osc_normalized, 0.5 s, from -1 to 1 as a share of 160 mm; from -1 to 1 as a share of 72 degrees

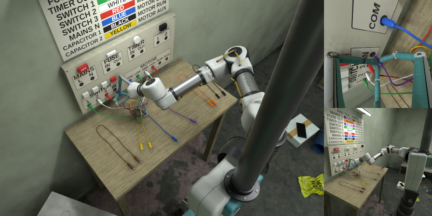R 730 -70 94, 76 24 -60, -64 19 -74, 6, tips 0 -5 164, 11 5 167, -11 4 168. Base. Camera -17 295 1036, 44 -41 -80, -66 -75 1

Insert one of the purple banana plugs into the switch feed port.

[0.011, 0.004, 0.010, 0.000, -0.015, 0.000, 1.00, 0.000, 0.000, 0.000, 0.000, 0.000, 0.000, 0.000, 0.000, 0.000, 0.000, 0.000, 0.000]
